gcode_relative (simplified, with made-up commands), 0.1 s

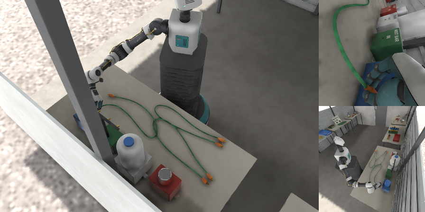R 585 -483 53, 54 -13 -83, 44 88 15, 8, tips 16 35 124, 23 56 125, 7 60 126, -10 40 60, -21 39 54. Base. Camera 1532 216 1608, -56 -15 -81, -24 97 -2

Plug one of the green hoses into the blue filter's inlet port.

G91 G1 X2.3 Y-1.9 Z1.1 A0.0 B0.0 C0.0 S0.0
